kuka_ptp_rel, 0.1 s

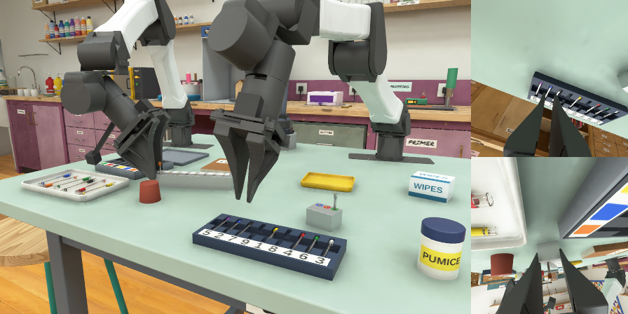R joints 7 31 91 58 46 -91, 439 -162 23, -10 69 -72, -99 -15 -1, 30. L joints 23 59 34 62 91 21, 570 68 49, 39 -15 -91, 5 99 -14, 13. Camera 997 200 205, -92 -32 -23, -32 95 -1

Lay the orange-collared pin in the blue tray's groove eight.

R: GRIP(19.7)
L: PTP_REL {A1 -0.15, A2 -1.03, A3 0.54, A4 1.14, A5 -3.55, A6 6.08}
